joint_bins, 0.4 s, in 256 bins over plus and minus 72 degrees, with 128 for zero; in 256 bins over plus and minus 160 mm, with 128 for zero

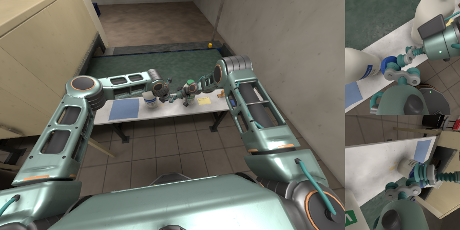R joints 102 0 -5 71 -50 -4 6, 669 -79 136, 29 71 -64, -30 70 65, 40. L joints 93 3 73 74 53 12 112, 641 -51 161, 41 -23 -88, -71 -69 -15, 40. Torso joints 720. Camera 120 -9 748, 55 -7 -83, -13 -99 0

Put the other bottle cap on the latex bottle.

128 128 128 128 128 128 128 255 128 128 128 128 128 128 128 255 128
